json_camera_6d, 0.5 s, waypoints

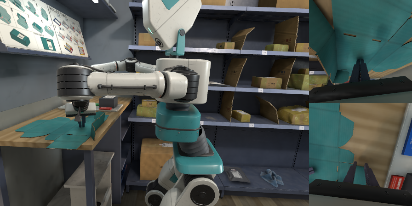R -444 53 1093, -4 97 22, 1 -22 98, 30. L -388 114 899, -30 59 75, -92 4 -40, 3. Base. Camera 339, 4 -98 -21
{"right": {"position": [-0.444, 0.053, 1.093], "rotation": [-0.999, -0.037, 0.000, 0.008, -0.220, 0.975], "gripper": 0.030}, "left": {"position": [-0.388, 0.114, 0.899], "rotation": [0.262, 0.805, -0.532, -0.918, 0.037, -0.395], "gripper": 0.003}, "base": [0.000, 0.000, 0.000]}

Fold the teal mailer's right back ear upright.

{"right": {"position": [-0.455, 0.062, 1.100], "rotation": [-0.999, -0.041, -0.002, 0.007, -0.224, 0.975], "gripper": 0.030}, "left": {"position": [-0.387, 0.129, 0.902], "rotation": [0.274, 0.790, -0.549, -0.919, 0.045, -0.393], "gripper": 0.007}, "base": [0.000, 0.000, 0.000]}
